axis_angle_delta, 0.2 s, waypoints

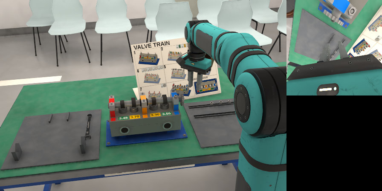R 669 42 952, -1 0 -100, 64 77 0, 27. Camera -269 224 1500, 85 3 -53, 0 -100 -5

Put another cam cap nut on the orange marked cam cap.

position: 1.8 -2.1 -1.6; rotation: 0.01 -0.01 1.00 30.0
